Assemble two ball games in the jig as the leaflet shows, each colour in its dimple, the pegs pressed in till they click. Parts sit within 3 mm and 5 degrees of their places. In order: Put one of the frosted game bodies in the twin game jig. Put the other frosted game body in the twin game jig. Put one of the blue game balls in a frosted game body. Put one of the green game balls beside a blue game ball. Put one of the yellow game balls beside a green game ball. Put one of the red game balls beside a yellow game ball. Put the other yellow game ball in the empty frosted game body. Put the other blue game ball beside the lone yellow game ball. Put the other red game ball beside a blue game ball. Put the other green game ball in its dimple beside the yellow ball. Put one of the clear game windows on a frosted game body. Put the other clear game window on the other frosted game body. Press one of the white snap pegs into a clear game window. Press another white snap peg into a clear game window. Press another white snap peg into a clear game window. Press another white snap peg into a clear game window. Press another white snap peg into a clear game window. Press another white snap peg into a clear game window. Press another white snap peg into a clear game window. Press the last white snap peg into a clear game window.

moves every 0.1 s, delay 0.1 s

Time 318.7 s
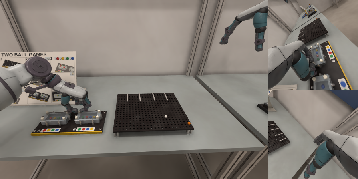C531 R613526392500600501461499592119t521486652i530630654m506630655e662538285 L434600367498600500403498474000t524456633i527430635m509444579e364553262 E477531

L500502500
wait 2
Lt501494498i501505498
L500501500t500498499i500502499
Lt500501500i500499500
hold
Lt500502500
Li500498500
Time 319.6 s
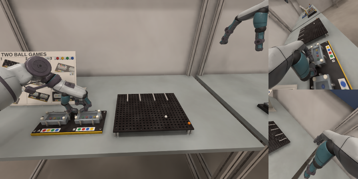C531 R613526392500600501461499592119t521486652i530630654m506630655e663537285 L434600367498600500403498474000t524457633i527429635m509444579e364553262 E477531

Lt500504500i499496500
Lt500505500i499494500m500501504
L500499500t500503500m500500507
L500495500t501500500m500500507
L500491500i500499500m500500508
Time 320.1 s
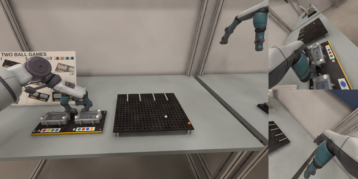C531 R613526392500600501461499592119t521486652i530630654m506630655e663537285 L434600367498600500403498474007t524462633i526424635m509445583e364553262 E477531

L500487500t500499500m500501506e500490502
L500483499m500501505
L500477499
L500469496
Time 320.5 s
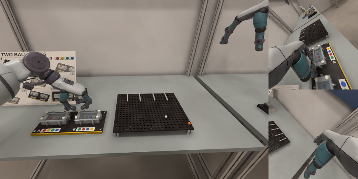C531 R613526392500600501461499592119t521486652i530630654m506630655e663537285 L434595367498600500403498474006t524461633i526423635m509446591e364550262 E477531

L500461490m500500501e496481497
L501458483e492479491
L501457478e491480489
L501462476e490483486
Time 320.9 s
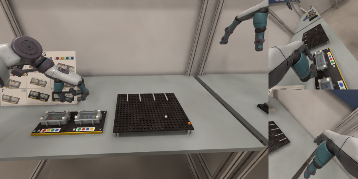C531 R613526392500600501461499592119t521486652i530630654m506630655e663537285 L434580363498600500403498474006t524461633i526423635m509446593e362543260 E477531

L501466478e492484488
L501474483e495488492
L501482488e497492495
L500489493e498495497
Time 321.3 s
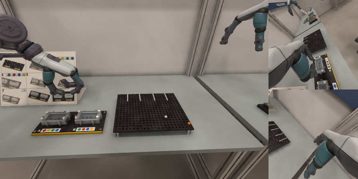C531 R613526392500600501461499592119t521486652i530630654m506630655e663538285 L435566354498600501403498474006t524461633i526423635m509446593e358537255 E477531

L500495497
L500499499
hold
L500500500
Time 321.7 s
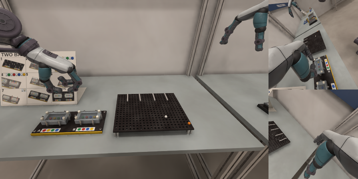C531 R613526392500600501461499592119t521486652i530630654m506630655e663537285 L435563352498600500403498474006t524461633i526423635m509446593e358535254 E477531

hold
hold
hold
hold
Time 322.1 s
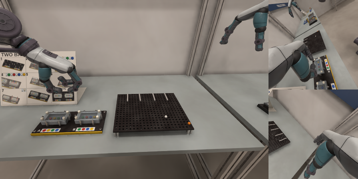C531 R613526392500600501461499592119t521486652i530630654m506630655e663537285 L435563352498600500403498474006t524461633i526423635m509446593e358535254 E477531

hold
hold
hold
hold
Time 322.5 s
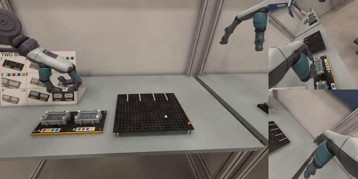C531 R613526392500600501461499592119t521486652i530630654m506630655e663537285 L435563352498600500403498474006t524461633i526423635m509446593e358535254 E477531

done
